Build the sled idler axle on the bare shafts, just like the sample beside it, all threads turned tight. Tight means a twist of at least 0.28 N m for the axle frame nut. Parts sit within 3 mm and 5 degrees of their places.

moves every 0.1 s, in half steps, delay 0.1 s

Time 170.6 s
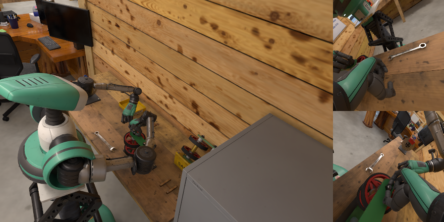C538 R471760523500600499440501580005t517532606i518561607m506543569r490540561l479540555e493703421 L453774567500600500542500591017t517476607i517430608m507457574r490460566l479461560e391704562

R499500497501582498500t502507497i501493497m500500497l500500498e516462470
R498498496501580498500t502506497m500500497r500501497l500501498
R498498496501580498500t501505498i501495498m500500497l500501498
R498500496501588498500t502504498m500501498
R496500495501596498500t501503498i501496498r499501499l500501499
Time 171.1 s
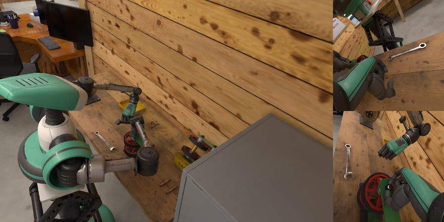C538 R472760522499600499512501599005t517532606i518561607m507543564r491541557l478541552e495697419 L453774567500600500543500591017t517476607i517430608m507457574r490460566l479461560e391704562

R496500495499604497500m500501499
R495500497499612497500r499502499e468516572
R495500497499616497500t501504498i501493498
R495500497499616497500t501505498i501493498
R496498500498616496500t500502499i500497499e436524587
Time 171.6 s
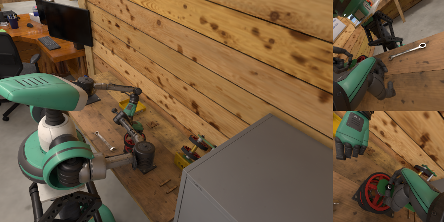C538 R471760521498600500590501544006t517532606i518562607m506545563r490543556l478542551e486703435 L453774567500600501543500590017t517476607i517430608m507457574r490460566l479461560e391705562

R496500500498616496500t499500500i500501500r500499500
R496500500499586497500t500499500i500502500
R497498498499540497500t500498500i500502500
Rt501497500i500502500
R501500498498502499500t500496501i499503500
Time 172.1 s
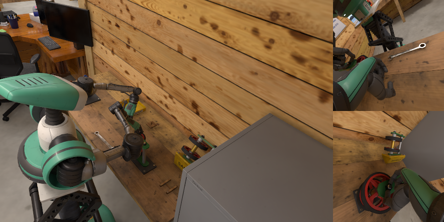C538 R470760521499600500597501476009t517530606i518564607m506545563r490542556l478542551e475707447 L453774567500600500543500590017t517476607i517430608m507457574r490460566l479461560e391705562

R500500500t500497500i499504500
Rt500497500i500502500
hold
hold
R502498501502452501500e532484470
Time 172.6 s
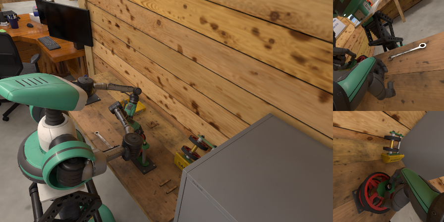C538 R470760521500600499597500475015t517526606i518567607m506545563r490542556l478542551e475707448 L453774567500600501543500591017t517476607i517430608m507457574r490460566l479461560e391705562

R504498500502404501500
R505500499502386501500m500500501r500500501l500500501e569470420
R503500499502384501500m500499506r500498503l501498503
R502498501502382501500i499501501m500499507r500499506e554474414
R501498503502384501500l501498503
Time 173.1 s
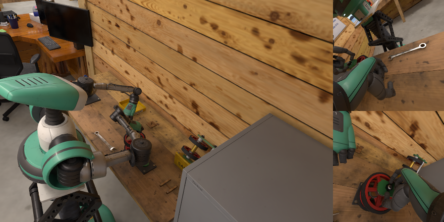C538 R471760521499600499581501558014t517526606i518567607m506544566r490541558l478541553e490700428 L453774566500600501543499590017t517476607i517430608m507457574r490460566l479461560e392704562

R501498503502390501500
R502500504502398501500l500500502e520474456
R502500504502408501500
R501500503502416501500
R501500503502420504500
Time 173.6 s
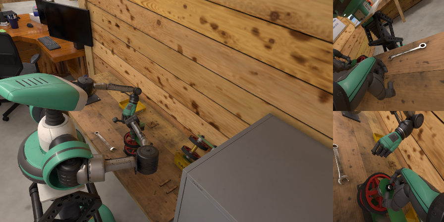C538 R471760522500600499501501600015t517526606i517568607m506544570r490541562l478540556e495696418 L453774566500600501543499591017t517476607i517430608m507457574r490460566l479461560e391705562

R501500503501420503500
R498500503502418501500
R496498502502416501500e476558537
R496500502502406501500
R496502502500392500500t500502500i500498500m500500505r500500504l501499503
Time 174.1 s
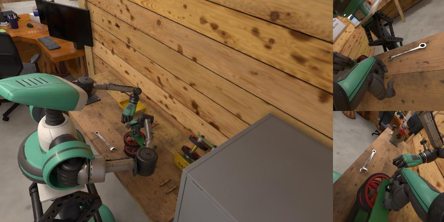C538 R471760523499600500432500573015t517526606i517568608m506544570r490541562l478540556e490707426 L453774567500600501543499591017t517476607i517430608m507457574r490460566l479461560e391704562

R496500502501388498500t500505500i500495500
R495500501503392499500
R496500500500420500500i500495500r500500501l500500501
R497498501498462499500t500499499i500499499
R500500500499518497500t500503498i501497498m500500497r500500498l500501498
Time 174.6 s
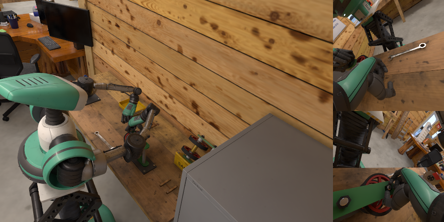C538 R470760523498600500400498497009t518529607i518562608m506543575r490541566l479539559e475705449 L453774567500600501543499590017t517476607i517430608m507457574r490460566l479461560e392704562

R504502500500572496500t500508496i501494496r500500497l501500497e566514421
R507500497499604497500i501494497m500500497r500500497l501501497
R504498493498614499500t501509497i501493498m500500497r500500497l501501497
R503496495500610500500m500500497r500500497e553492401
R500496496501600498500i501492498m500500497r500500497l500500498
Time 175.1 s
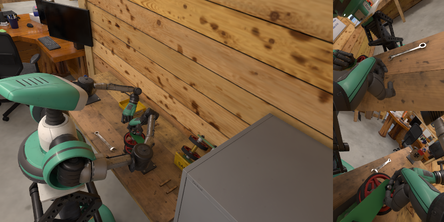C538 R471760523500600499424501565006t516532605i518561606m507544570r490541562l479540555e490707425 L453774567500600500543500591017t517476607i517430608m507457574r490460566l479461560e391704562

R500498496501590498500t502508497i501492497m500500497r500500497l500500498
R498498496503586499500t502507497m500500497l500500498
R498498496503584499500t502506497i501493497m500500497r500501497l500501498e511484478
R498498496501584498500t502505498i501494498m500500497l500501498
R496500495498592499500t502504498i501495498r500501498
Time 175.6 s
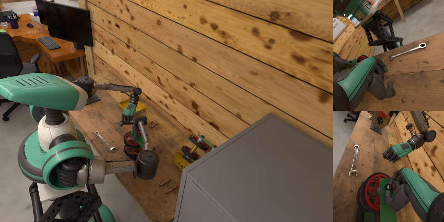C538 R472760522499600500495500600005t517532606i518561607m507544565r490541558l478541552e495702417 L453774566500600500543500590017t517476607i517430608m507457574r490460566l479461560e391705562

R496500495499598497500t502503498m500501498l500501499
R495500497501606498500i501496498r500501499
R495500497501612498500m500501499e468516569
R494500499499616497500t501503498i501495498r499501499
R494500499498618496500
